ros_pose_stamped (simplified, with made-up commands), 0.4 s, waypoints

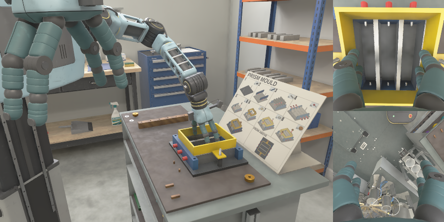R 427 -196 455, 0 0 -100, 0 100 0, 112, tips 19 -66 131, 19 66 131, -19 66 131, -19 -66 131. L 381 436 84, 14 16 -98, 71 -70 -1, 109, tips 19 64 132, 19 -62 133, -19 -62 134, -19 64 132. Base. Camera 658 -402 539, -44 82 -37, 89 46 -3
right_pose: {position: {x: 0.4272, y: -0.1964, z: 0.4547}, orientation: {x: 0.001, y: 1.000, z: 0.000, w: 0.001}}
right_gripper: {position: 0.1117}
right_thumb: {thumb_x: 0.0186, thumb_y: -0.0659, thumb_z: 0.1312}
right_index: {index_x: 0.0186, index_y: 0.0657, index_z: 0.1312}
right_middle: {middle_x: -0.0186, middle_y: 0.0657, middle_z: 0.1312}
right_ring: {ring_x: -0.0186, ring_y: -0.0657, ring_z: 0.1312}
left_pose: {position: {x: 0.3811, y: 0.4362, z: 0.0844}, orientation: {x: -0.917, y: -0.385, z: -0.097, w: 0.046}}
left_gripper: {position: 0.1091}
left_thumb: {thumb_x: 0.0186, thumb_y: 0.0637, thumb_z: 0.1319}
left_index: {index_x: 0.0186, index_y: -0.0616, index_z: 0.1335}
left_middle: {middle_x: -0.0186, middle_y: -0.0616, middle_z: 0.1338}
left_ring: {ring_x: -0.0186, ring_y: 0.0636, ring_z: 0.1323}
base: {forward: 0.0000, left: 0.0000, turn_left: 0.000}

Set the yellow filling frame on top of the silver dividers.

right_pose: {position: {x: 0.4277, y: -0.1960, z: 0.4553}, orientation: {x: 0.001, y: 1.000, z: 0.001, w: 0.000}}
left_pose: {position: {x: 0.3814, y: 0.4363, z: 0.0830}, orientation: {x: -0.915, y: -0.386, z: -0.108, w: 0.046}}
left_gripper: {position: 0.1117}
left_thumb: {thumb_x: 0.0187, thumb_y: 0.0706, thumb_z: 0.1271}
left_index: {index_x: 0.0186, index_y: -0.0686, index_z: 0.1265}
left_middle: {middle_x: -0.0186, middle_y: -0.0727, middle_z: 0.1260}
left_ring: {ring_x: -0.0186, ring_y: 0.0734, ring_z: 0.1264}
base: {forward: 0.0001, left: 0.0000, turn_left: -0.001}
